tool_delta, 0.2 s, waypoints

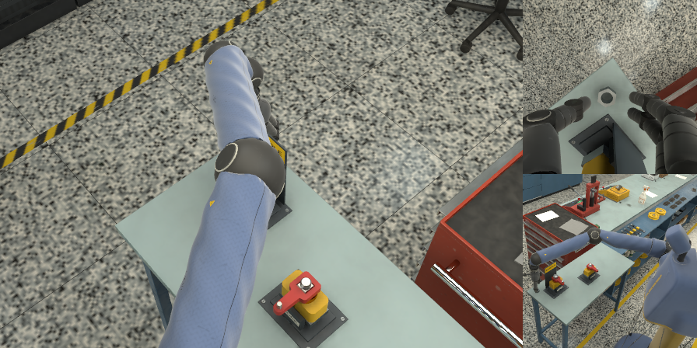R -38 1437 1075, 0 100 0, 100 0 0, 63, tips 0 -43 177, 15 42 178, -15 42 178. Camera 1496, 0 83 56, 100 0 0

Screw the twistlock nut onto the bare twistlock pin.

R500493502500500500501t500500500i500501500m500501500
